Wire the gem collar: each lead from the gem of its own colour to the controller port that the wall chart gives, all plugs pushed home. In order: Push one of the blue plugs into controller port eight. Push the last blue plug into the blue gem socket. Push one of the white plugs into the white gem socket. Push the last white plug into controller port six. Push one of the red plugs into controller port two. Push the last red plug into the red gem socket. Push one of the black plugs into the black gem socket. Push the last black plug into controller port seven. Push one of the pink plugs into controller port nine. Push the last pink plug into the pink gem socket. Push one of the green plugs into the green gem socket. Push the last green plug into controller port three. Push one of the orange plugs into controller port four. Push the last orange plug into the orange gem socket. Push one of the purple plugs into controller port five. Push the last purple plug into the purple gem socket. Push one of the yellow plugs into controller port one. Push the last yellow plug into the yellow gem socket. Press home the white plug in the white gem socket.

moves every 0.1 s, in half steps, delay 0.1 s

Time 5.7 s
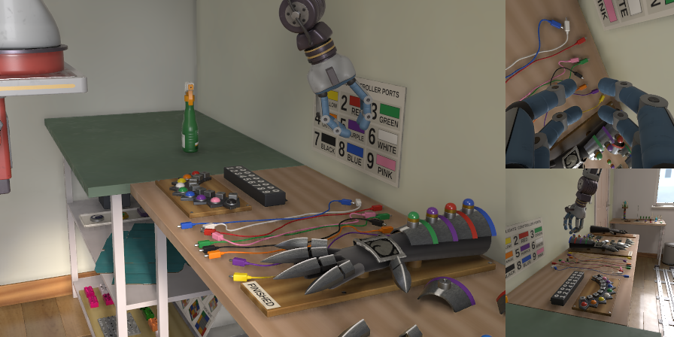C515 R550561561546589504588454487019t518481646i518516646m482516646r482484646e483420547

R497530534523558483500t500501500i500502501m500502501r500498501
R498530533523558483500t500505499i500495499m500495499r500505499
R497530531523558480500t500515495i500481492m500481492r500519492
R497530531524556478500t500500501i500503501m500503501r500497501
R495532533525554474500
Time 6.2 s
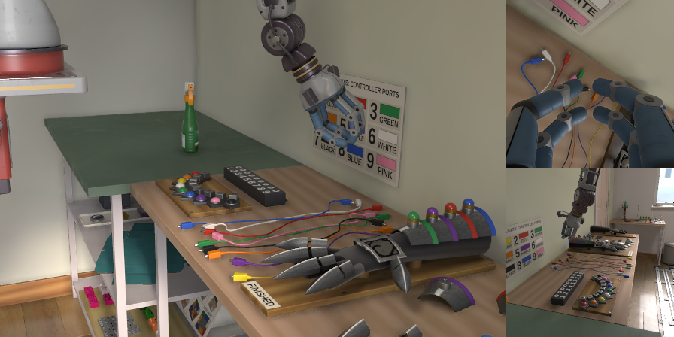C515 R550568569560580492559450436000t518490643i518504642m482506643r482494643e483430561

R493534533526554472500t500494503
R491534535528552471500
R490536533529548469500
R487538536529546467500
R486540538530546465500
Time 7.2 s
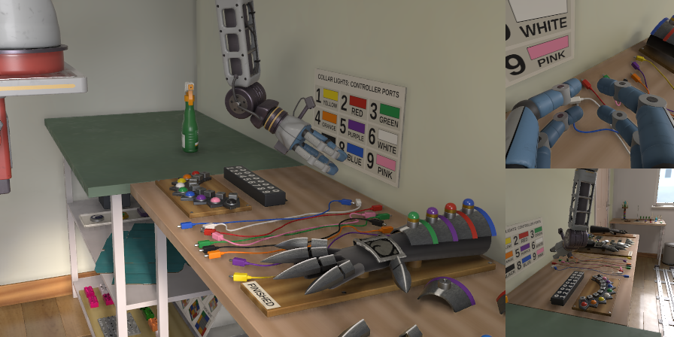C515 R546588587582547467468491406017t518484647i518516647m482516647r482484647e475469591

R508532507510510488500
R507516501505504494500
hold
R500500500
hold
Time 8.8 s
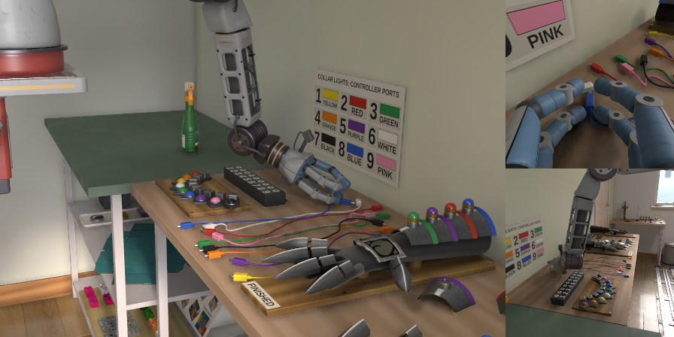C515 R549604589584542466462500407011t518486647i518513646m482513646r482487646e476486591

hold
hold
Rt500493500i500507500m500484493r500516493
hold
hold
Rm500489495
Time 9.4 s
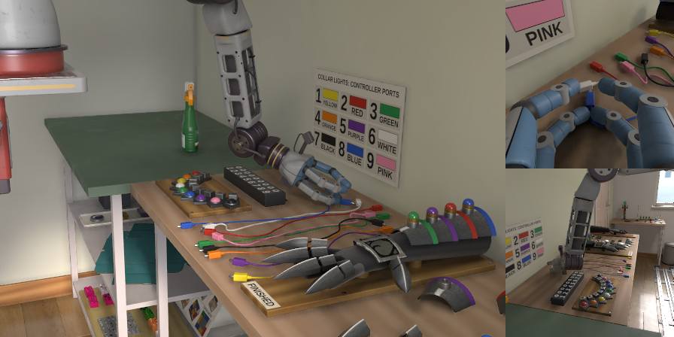C515 R549605588584542466462500407024t518480647i518520647m482508644r482492644e476487591

Rm500488494
hold
Rm500488494
Rm500487494
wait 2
R500482500
R500458500502498504500
R500432500508494515500
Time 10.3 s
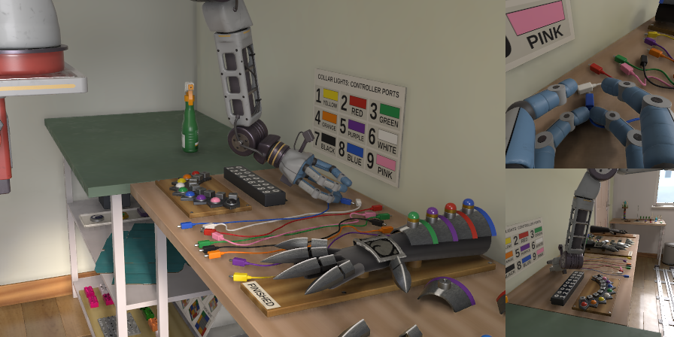C515 R549601588584543467463500407026t518479647i518521647m482506644r482492644e476483591

R501420498515492523500
R501416496521492528500
R498420496523492528500
R500424494525492529500
R500430497525492529500
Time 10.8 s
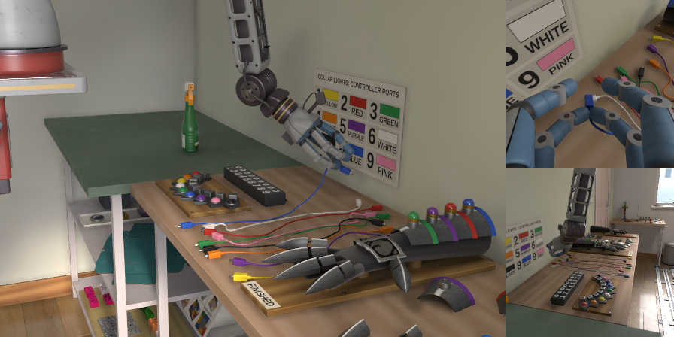C515 R549581588573566483469510405026t518479647i518521647m482506644r482492644e479449581

R501432498526492528500
R500434500526492528500
R500434500525490529500
R497434503523490528500
R495436509522488529500
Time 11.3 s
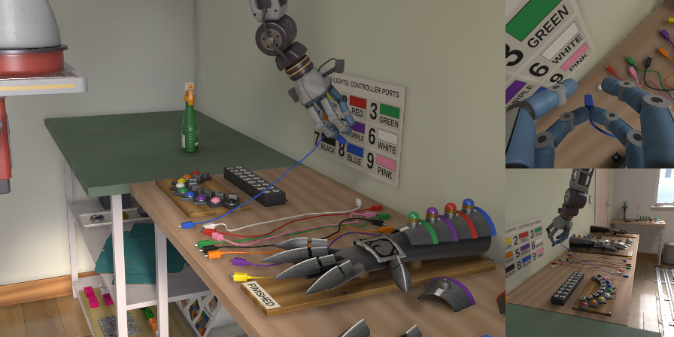C515 R548564589555583506472525407026t518479647i518521647m482506644r482492644e478426565

R489444516519484530500
R480468520517482530500
R466494521510484532500
R459516515505484534500
R456526505501484535500
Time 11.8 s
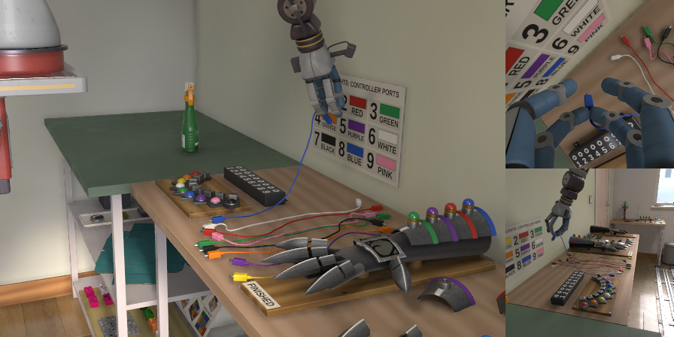C515 R541558595528593522478529407026t518479647i518521647m482506644r482492644e478419558

R457532498499484536500
R457534498497484537500
R457536498496486536500
R459542496493486536500
R459546496490484533500
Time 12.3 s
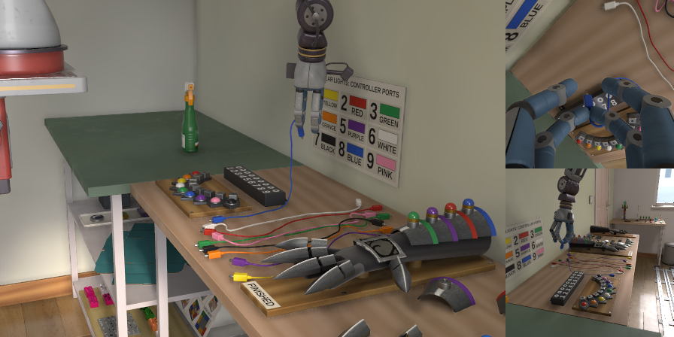C515 R528567594493598521482520404026t518479647i518521647m482506644r482492644e483428558

R460550497488484532500
R463558500487482531500
R466566503487482531500
R471570504485484527500
R476566503486486522500
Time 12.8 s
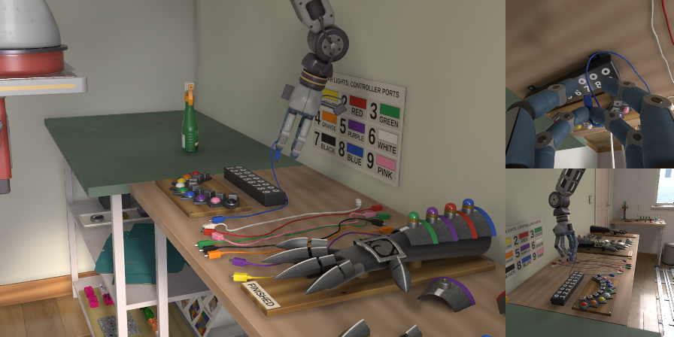C515 R518583594464593507494505400026t518479647i518521647m482506644r482492644e490448564

R485552503491490513500
R490536502496496507500
R495516503
R499506502
hold
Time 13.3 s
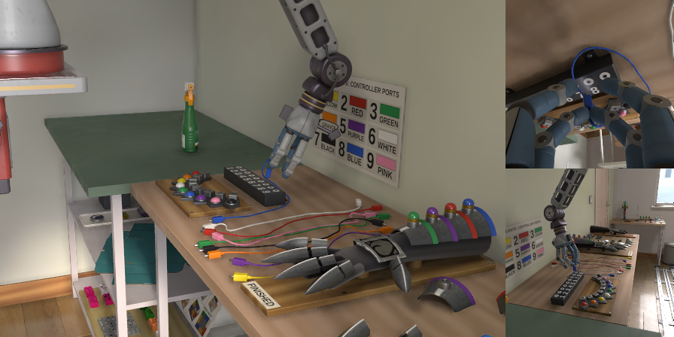C515 R515591594457591501498500400026t518479647i518521647m482506644r482492644e491458567

hold
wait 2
R502500501491500489500
R500500503481500479500
R499498504477500475500
R500500503480500477500
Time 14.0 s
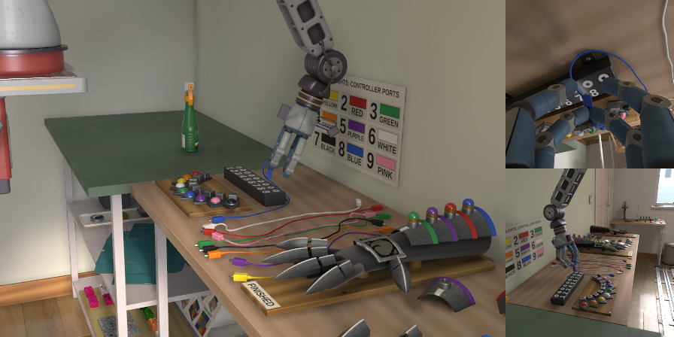C515 R515591594466594493498492400026t518479647i518521647m482506644r482492644e488454571

R500500503487500484500
hold
R500500500
hold
R500500500
R501506498500500503500
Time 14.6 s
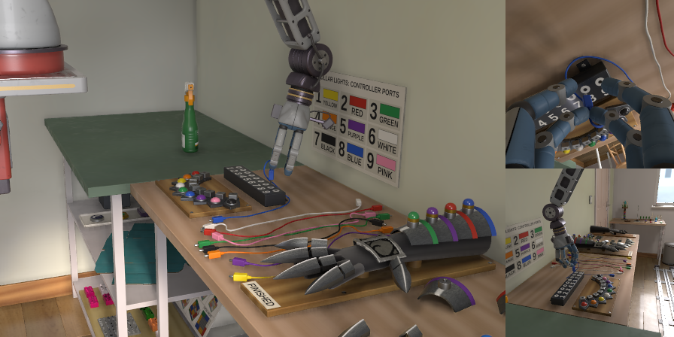C515 R516591594475596486497485401026t518479647i518521647m482506644r482492644e486453574

R500510497502500504500
R500512497
R500508500
R502508501
R500508500
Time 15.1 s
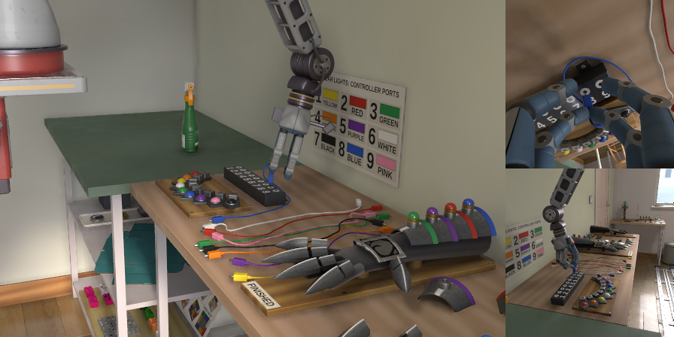C515 R516593594473595487497485401026t518479647i518521647m482506644r482492644e486455574

R500510500
R500512500
R498516499
R497518497
R496520499
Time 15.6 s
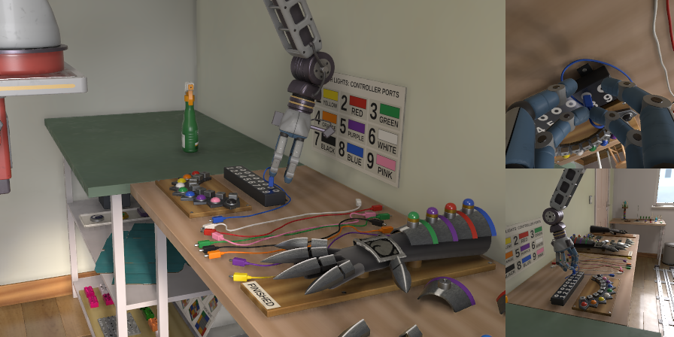C515 R516596594473595487497485401026t518479647i518521647m482506643r482493644e487458574

R495520496
R495520496
hold
hold
R497510497t500504500i500496500m500508504r500492504
R497504497t500502499i500496499m500505503r500495503
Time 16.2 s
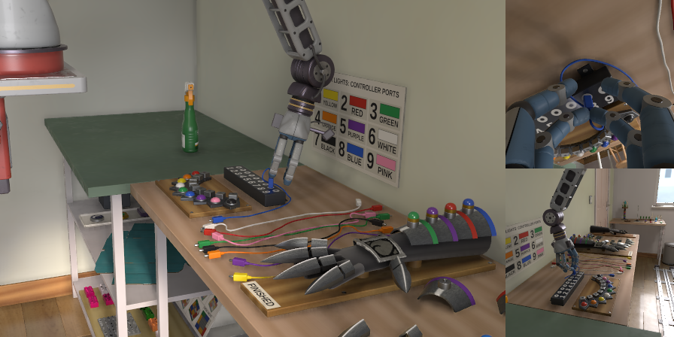C515 R515596594472595487497486401026t518479647i518521647m482506642r482493643e487458574

R497504497t500506498i500490497m500498501r500501501
R498500499t500505498m500494499r500503501
R502484501501496498500
R506464502504488498500t500499501i500504502m500508501r500491503
R507452504507470501500t500498502m500511502r500489503
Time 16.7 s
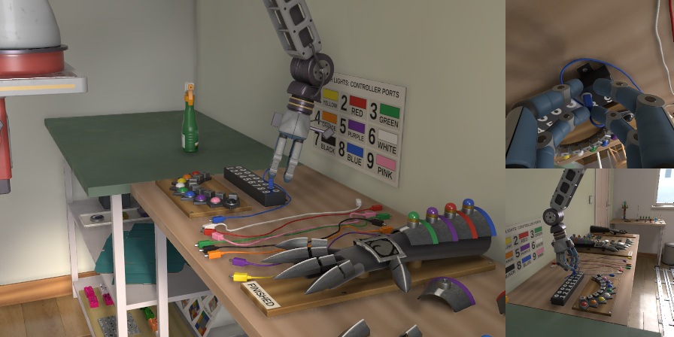C515 R516594594473596487499486401009t518486645i518511644m482507645r482492645e486455574

R505452504510452506500m500510502r500491502
R494460500512442513500m500504501r500497501
R488464495513440516500m500499500
R484474489513440516500m500499500
R482482484511438518500r500501499
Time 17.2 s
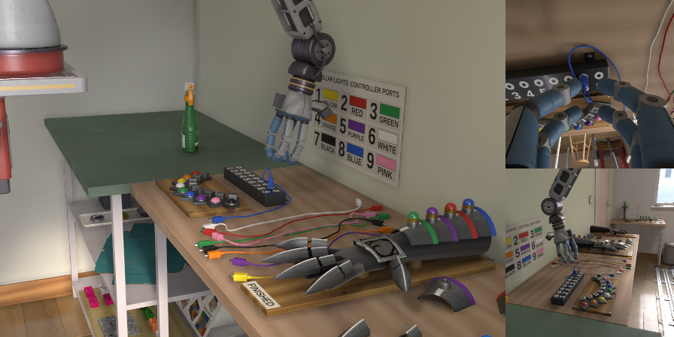C515 R515583594472595485543499410017t518484647i518516646m482517647r482483647e484447573

R477492480512438520500
R474498481513440522500
R474500481515442523500
R476502482515442523500
R476504479515442526500
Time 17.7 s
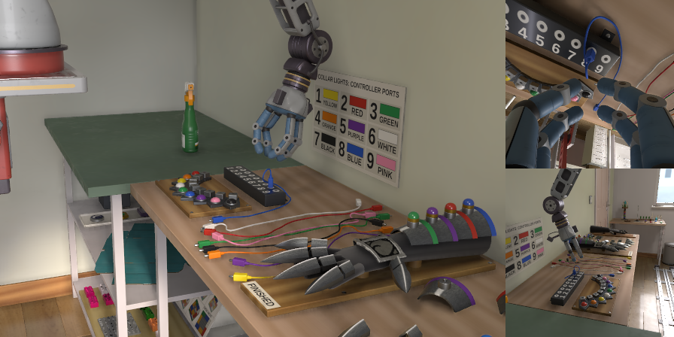C515 R508581589464591479582520447017t518484647i518516646m482516647r482484646e484447573

R476506479515442526500
R476506479518444526500
R476506479519444527500
R477506478519444530500
R477506478519446530500
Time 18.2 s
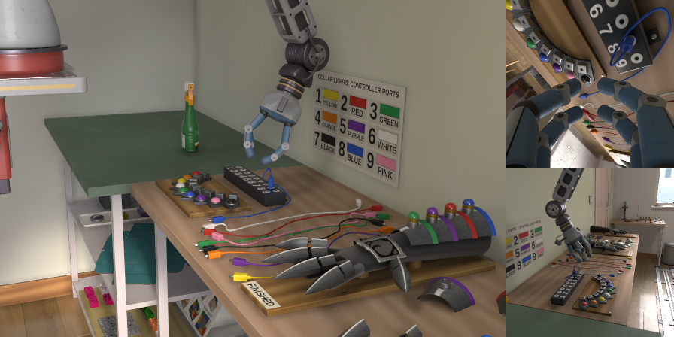C515 R502583583456586473589545498017t518484647i518516646m482516647r482484646e485450573

R478506476522448529500
R478508476524448531500
R480508475522448532500
R480506475524450534500
R481506473527452533500
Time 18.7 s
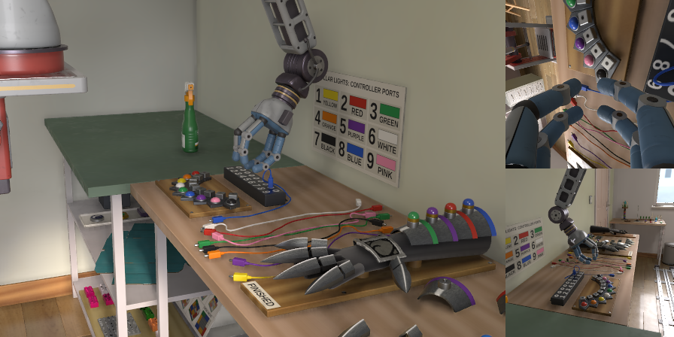C515 R496584577448578467563562547017t518484647i518516646m482516647r482484646e487454572

R482508472528452535500
R482510472528452535500
R483510470530454536500
R485512469531456537500
R485514469533458536500
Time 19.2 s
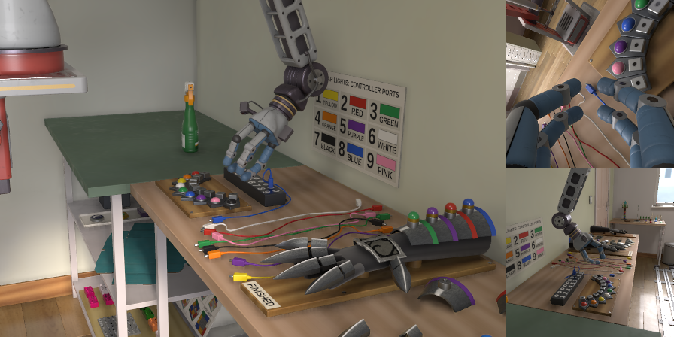C515 R490586569439570463516557581017t518484647i518516646m482516647r482484646e490459570

R485516469534460537500
R486518467534460537500
R489524467537462537500
R488528468537464537500
R489530472534468534500
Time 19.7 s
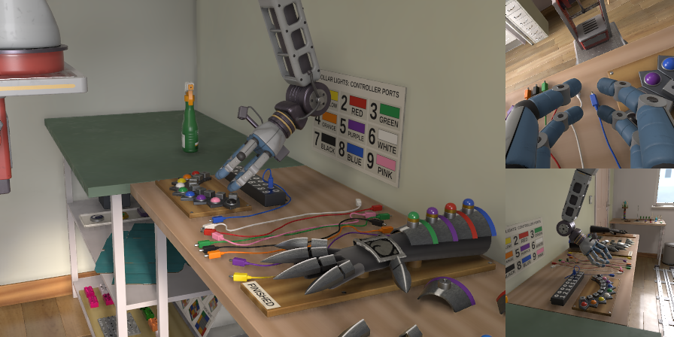C515 R487591561431561461470525592017t518484647i518516646m482516647r482484646e493468566

R490532478528474529500
R489530482520484520500
R491524489511492512500
R494512495503496505500
hold
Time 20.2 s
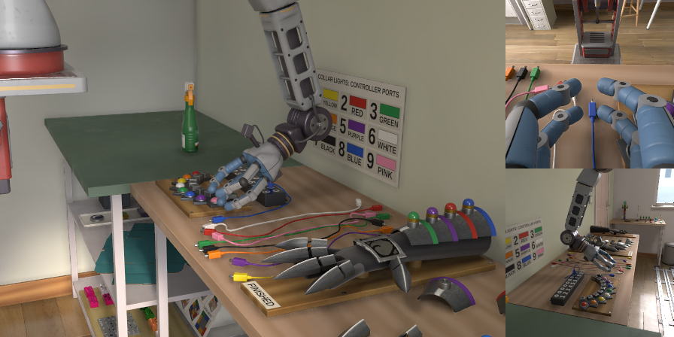C515 R484598556426554460452500588017t518484647i518516646m482516647r482484646e494477564

hold
hold
R502510504m500499500
R505520507500502500500t500504498i500494498m500493497r500505498
R505530507500504500500t500502500i500499500m500498500r500501500
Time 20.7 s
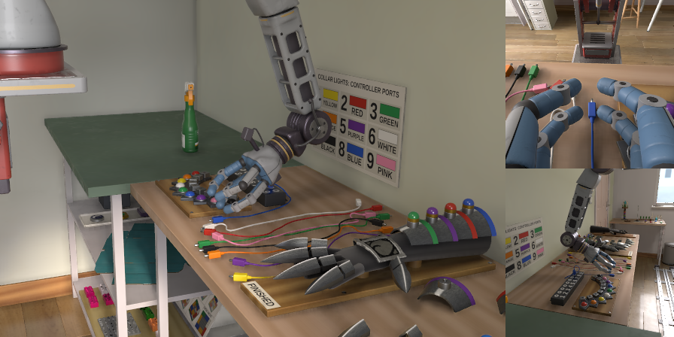C515 R484600557426554460452500588015t518485646i518515646m482515646r482485646e494479564

R502532504t500502499i500497499m500497499r500502499
R499526502t500506498i500491497m500491497r500509497
R499516502t500499501i500501501m500501501r500498501
R499512502t500502499i500496499m500497499r500503499
R500510500498502499500t500497501i500505502m500506502r500496502
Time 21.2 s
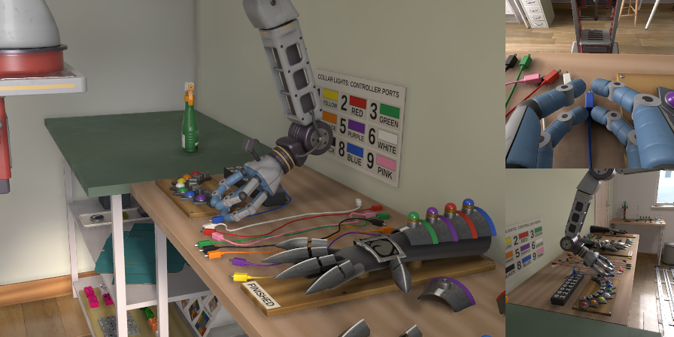C515 R484604557426555462453499589007t518488646i518511645m482509645r482488645e494484564

Rt500498501m500507502
Rm500508502r500497502
Rm500508503r500496503
R500506503m500509503r500495503
R502502501496504502500m500509503r500494503
Rm500509503r500493503
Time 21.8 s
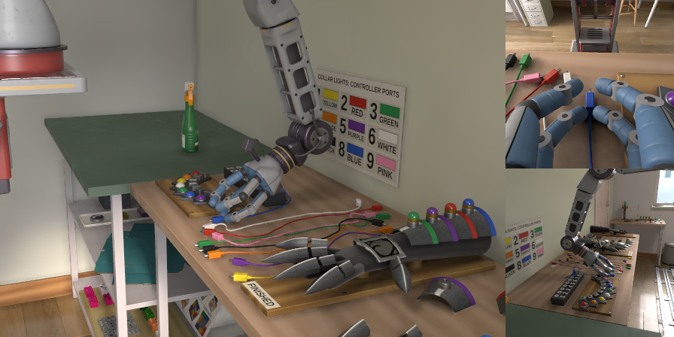C515 R484604557425555463454499589012t518486647i518514646m482512646r482488646e495483563

Rm500508502r500494502
Rm500507502r500494502
hold
Rt500493500i500507500m500490497r500509497
Rm500484493r500516493
hold
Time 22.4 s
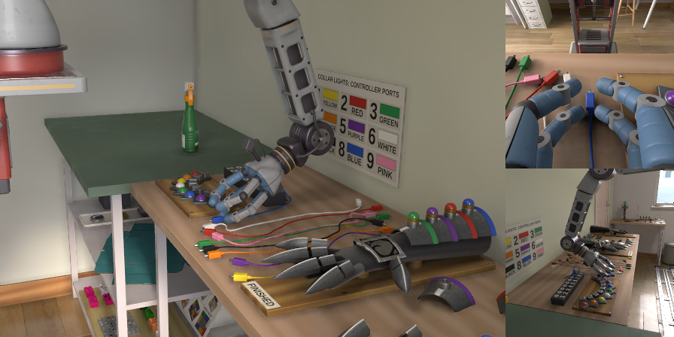C515 R484604557425555463455499589022t518480647i518519646m482509645r482492645e495484563

hold
Rm500490496
Rm500491496
hold
hold
hold
Rm500492496
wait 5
R502500501
R500482503498500499500
R500460503498500496500
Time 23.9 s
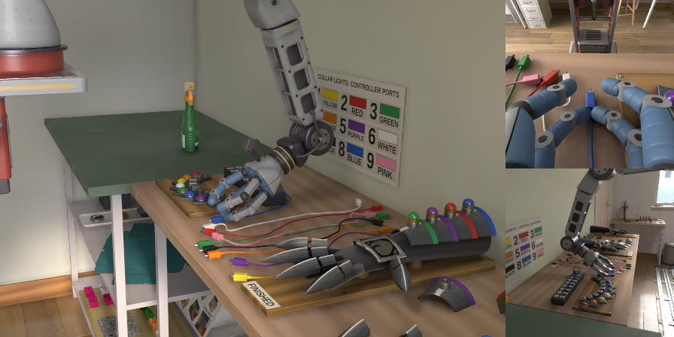C515 R484604557425555463455499589026t518479647i518521646m482509645r482493644e495482564

R496432507505500485500m500491496
R494416513512500476500m500489495
R496414517516500469500m500488494
R500424518516500466500m500487494
R503434518516500466500m500487493
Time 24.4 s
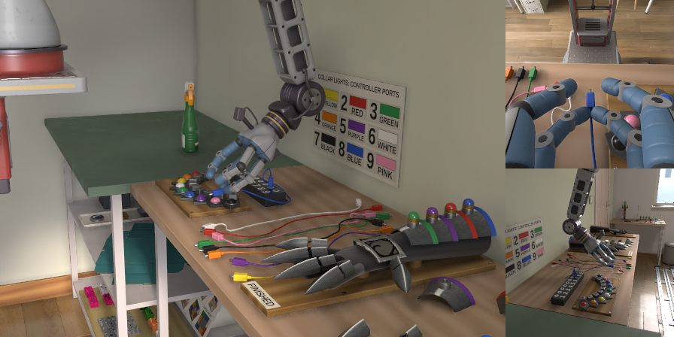C515 R484586560437571468455500589026t518479647i518521646m482509645r482493644e490450564

R504440517517500467500m500486493
R505446515517502467500
R506448518517502467500
R504452520517500467500
R503454521519500466500
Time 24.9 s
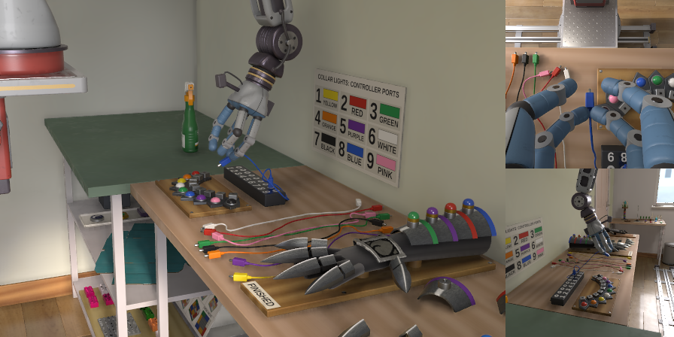C515 R486572565462590481456501590026t518479647i518521646m482508644r482492645e479424562

R503456521519500466500
R500458524517498467500
R495462530517496467500
R490466536520494467500
R483474541520492467500
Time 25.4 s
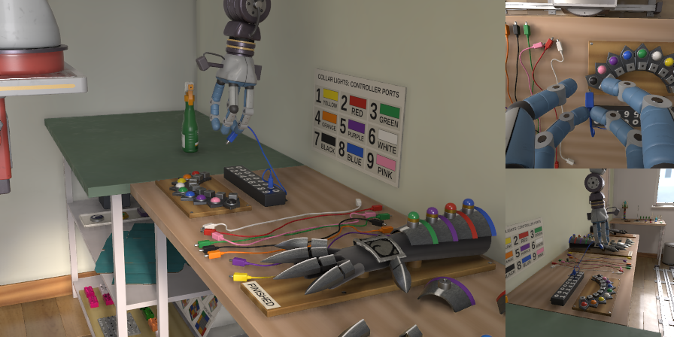C515 R487561572492600496454500589026t518479647i518521646m482508644r482492645e466407560

R477482546520492470500
R469492552520488470500
R462502554520486470500
R456522560522486471500
R456544554521486473500
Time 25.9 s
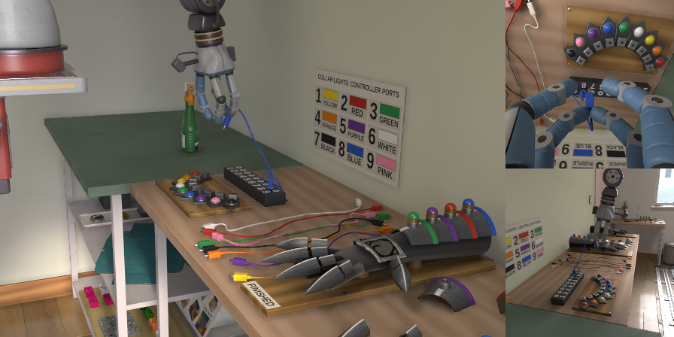C515 R480559586519597514445499584026t518479647i518521646m482508644r482492645e456405569

R463572537519488474500
R466590513518492476500
R459592481514496480500
R450580457510498485500
R458572466508498488500
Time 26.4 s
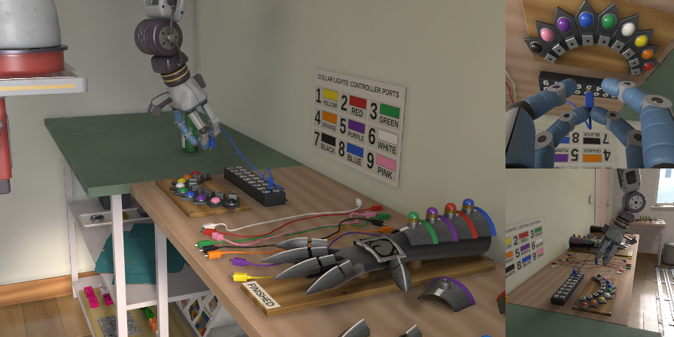C515 R470578590537588529438500579026t518479647i518521646m482508644r482492645e463434590

R474570491508496491500
R489556507507496492500
R499536507
R503518505
hold
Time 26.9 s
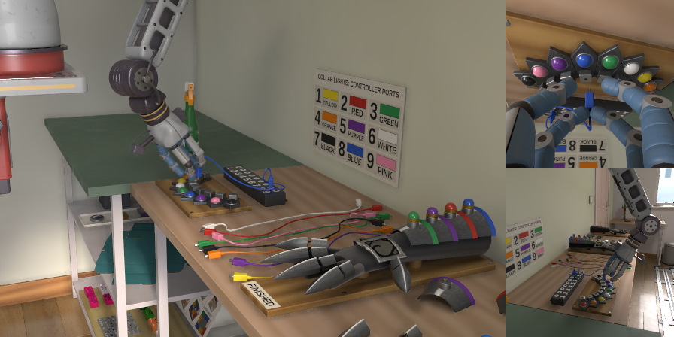C515 R465591588542584534437500577026t518479647i518521646m482508644r482492645e465453597

hold
hold
R504508495503500497500
R505514491504500495500
R504516493
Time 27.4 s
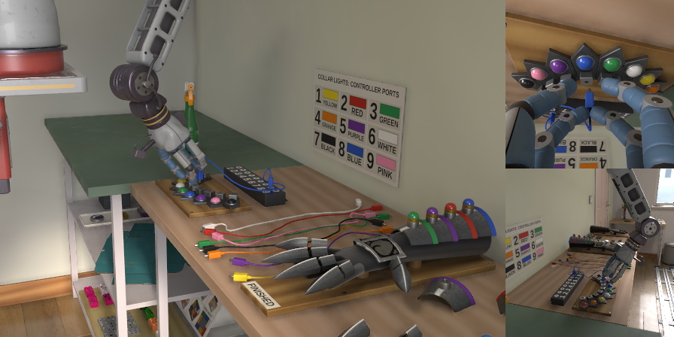C515 R466593587543583535437500577026t518479647i518521646m482508644r482492645e467456597

R501512498
R502512501
R500510500
R500510500
R500512500
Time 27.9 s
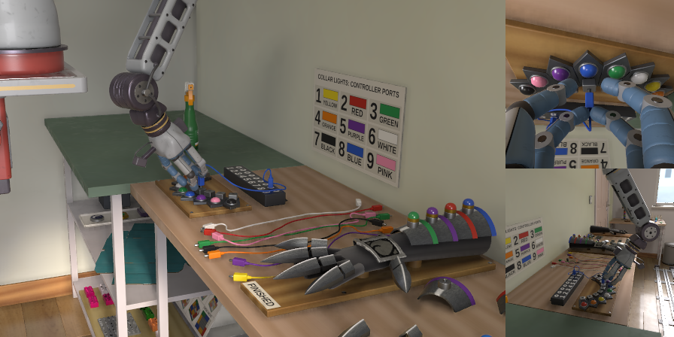C515 R466596587544583536437500577026t518479647i518521646m482508644r482492645e468460597

R500516500
R500518500
R502518501m500486493
R502522501
hold
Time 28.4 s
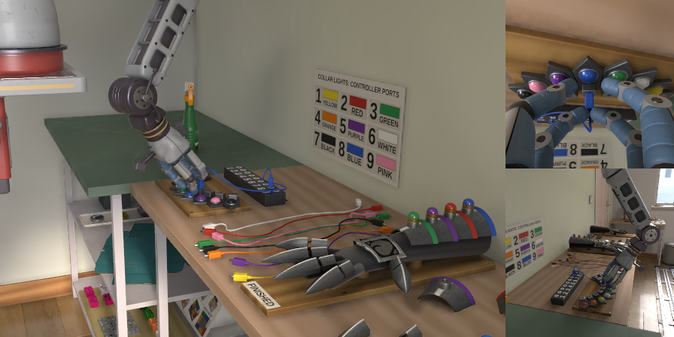C515 R466598587545582537437500577026t518479647i518521646m482508643r482491644e468463598

hold
R500510500t500502500i500499500m500506503r500494503
R500502500t500505500i500495500
R500502500t500504499i500494498m500500501r500500501
R500498500t500505498i500492497m500495498r500505498
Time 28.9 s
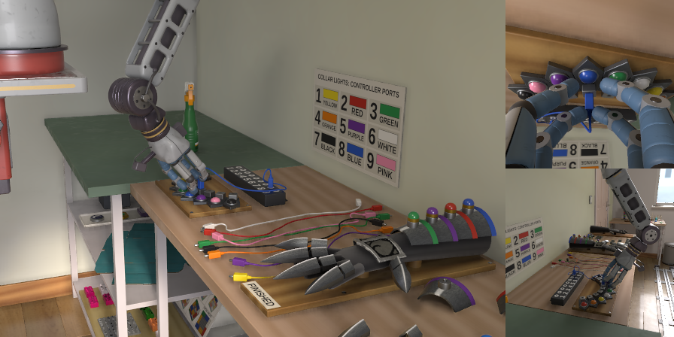C515 R466598587544582536437500577019t518483646i518517646m482511645r482488646e468462598

R492484493497500503500t500501500i500499500m500506501r500496501
R486466485493500505500i500501502m500508502r500494502
R487448481488500514500m500508502r500493502
R492440475483502523500m500503501r500497501
R502440470478504529500
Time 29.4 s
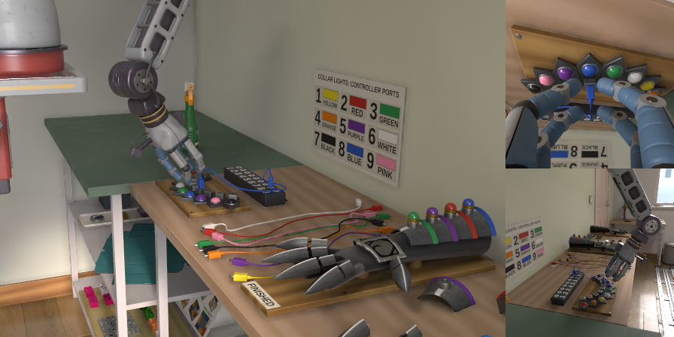C515 R464589583536589529437500578017t518484646i518516647m482517647r482483647e467446593

R512448468477506530500
R520464464477506530500m500499500
R524478463477506530500
R527490462476506532500
R527496465476504532500
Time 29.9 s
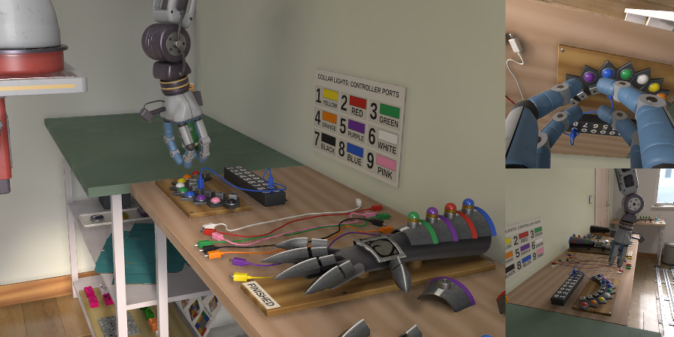C515 R467581573511599509441499581017t518484646i518516647m482516647r482483647e470424576

R527502468476502532500
R523504470477500530500
R522506471477500530500
R522508474476500532500
R524510475476498532500
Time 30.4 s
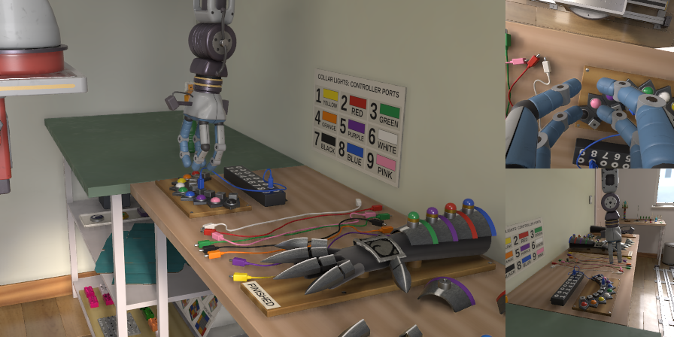C515 R473582565483598488442500582017t518484646i518516647m482516647r482483647e477426568

R522512474474496530500
R522512474475496529500
R522514477477496530500
R522516477477496530500
R522518477475496529500
